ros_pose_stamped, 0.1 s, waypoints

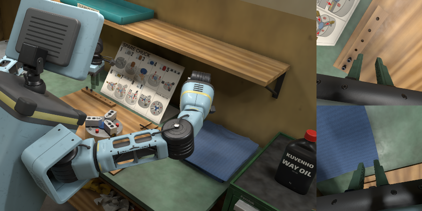R 600 -337 162, 0 -1 -100, -100 3 0, 22. L 609 259 104, 0 0 -100, -91 -41 0, 29. Base. Camera -377 -901 893, 69 52 -50, 65 -75 11
right_pose: {position: {x: 0.6002, y: -0.3368, z: 0.1619}, orientation: {x: 0.696, y: -0.718, z: 0.001, w: 0.003}}
right_gripper: {position: 0.0215}
left_pose: {position: {x: 0.6086, y: 0.2590, z: 0.1042}, orientation: {x: -0.841, y: 0.541, z: -0.002, w: 0.000}}
left_gripper: {position: 0.0287}
base: {forward: 0.0000, left: 0.0000, turn_left: 0.000}

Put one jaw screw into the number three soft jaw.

right_pose: {position: {x: 0.6004, y: -0.3368, z: 0.1612}, orientation: {x: 0.697, y: -0.717, z: 0.001, w: 0.002}}
left_pose: {position: {x: 0.6334, y: 0.3129, z: 0.0925}, orientation: {x: -0.927, y: 0.375, z: 0.001, w: -0.002}}
base: {forward: -0.0001, left: 0.0002, turn_left: 0.000}
